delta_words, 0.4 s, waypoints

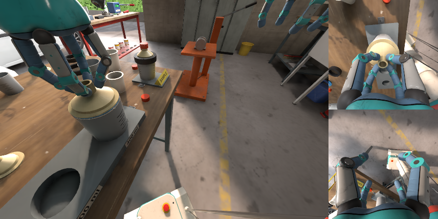R 296 46 331, -1 100 0, -36 -1 -93, 86, tips 0 -50 123, 50 0 123, 0 50 123, -50 0 123. L -134 105 162, 0 100 0, 93 0 36, 23, tips 0 17 123, 18 0 123, 0 -19 123, -17 0 123. Base. Head -21 46. Camera 251, 0 72 69, 100 0 0

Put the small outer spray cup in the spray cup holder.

R right 36 down 16 away 20 tipaway 0 open 1t500500500i501500500m500501500r499500500 L left 20 up 30 near 10 tipaway 0 open 34t500518501i517500501m500484501r481500501 B500500500
